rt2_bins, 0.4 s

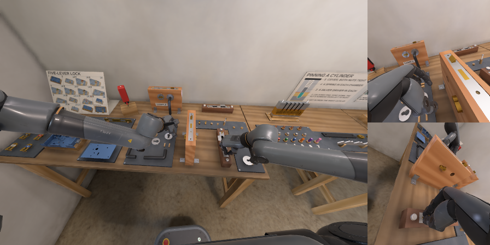R 445 -250 65, 6 -12 -99, 61 79 -6, 0, tips 16 37 123, 24 49 124, 6 56 125, -13 41 62. L 554 9 130, 4 -39 -92, -100 -6 -2, 25, tips 16 -18 123, 26 -75 125, 6 -44 74, -13 -40 67. Base. Camera 131 -6 613, 70 -5 -71, -7 -100 0

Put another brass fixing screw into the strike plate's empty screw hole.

0 128 129 126 128 128 128 255 128 128 128 128 128 128 128 128 128 128 128 128 128 128 128 128 128 128 187 128 128 128 128 128 128 128 128 128 128 128 128 128 128 128
